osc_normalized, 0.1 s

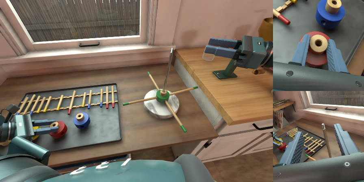R 542 -55 376, 19 98 -7, 98 -19 0, 56. L 234 452 76, 68 -42 -60, -52 -85 1, 31. Base. Head 21 45. Camera 105 29 553, 66 25 -71, 36 -93 0

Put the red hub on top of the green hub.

[0.000, 0.000, 0.000, 0.000, 0.000, 0.000, -0.01, 0.001, 0.001, 0.028, 0.000, 0.000, 0.000, 0.64, 0.000, 0.000, 0.000, 0.000, 0.000]
